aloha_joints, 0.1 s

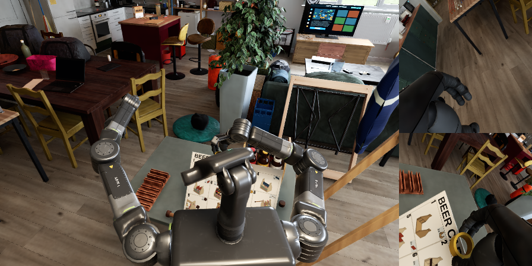R joints 89 29 -65 109 66 -90 49, 470 -40 299, 0 0 -100, 90 43 0, 36, tips 15 20 124, 24 71 125, 6 71 125, -10 42 56, -22 41 51. L joints 108 32 -102 44 64 -96 84, 629 449 303, 0 0 -100, -20 -98 -1, 37, tips 15 -21 125, 24 -73 125, 6 -72 125, -10 -40 66, -21 -39 59. Torso joints 316. Base. Camera -322 99 993, 81 -5 -59, -5 -100 1
[1.882, 0.567, -1.777, 0.761, 1.117, -1.670, 1.473, 0.39, 0.015, -0.021, 0.125, 0.024, -0.073, 0.125, 0.006, -0.072, 0.125, -0.010, -0.040, 0.066, -0.021, -0.039, 0.059, 1.552, 0.514, -1.128, 1.900, 1.157, -1.569, 0.849, 0.37, 0.015, 0.020, 0.124, 0.024, 0.071, 0.125, 0.006, 0.071, 0.125, -0.010, 0.042, 0.056, -0.022, 0.041, 0.051, 0.316, 0.000, 0.000, 0.000]

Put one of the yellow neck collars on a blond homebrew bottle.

[1.882, 0.567, -1.777, 0.761, 1.117, -1.670, 1.472, 0.39, 0.015, -0.021, 0.125, 0.024, -0.073, 0.125, 0.006, -0.073, 0.125, -0.010, -0.040, 0.065, -0.021, -0.039, 0.058, 1.524, 0.622, -1.092, 1.853, 1.194, -1.521, 0.699, 0.22, 0.015, 0.029, 0.123, 0.023, 0.066, 0.124, 0.006, 0.067, 0.124, -0.011, 0.043, 0.056, -0.021, 0.041, 0.051, 0.316, 0.000, 0.000, 0.000]
